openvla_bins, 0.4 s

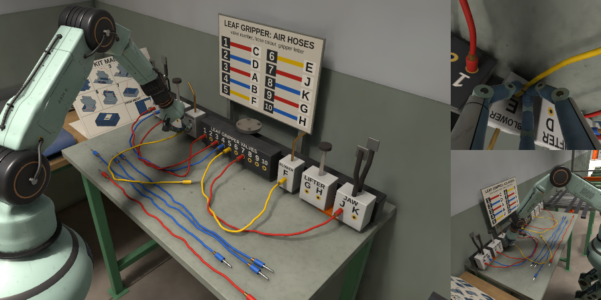R -155 -81 1406, 33 56 75, -75 -33 58, 5, tips 0 -15 145, 6 6 143, -4 6 144. Base. Camera 752, 0 -84 -54

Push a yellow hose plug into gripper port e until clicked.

129 128 128 128 128 128 25 128 101 143 161 147 152 94 147 153 128 128 128
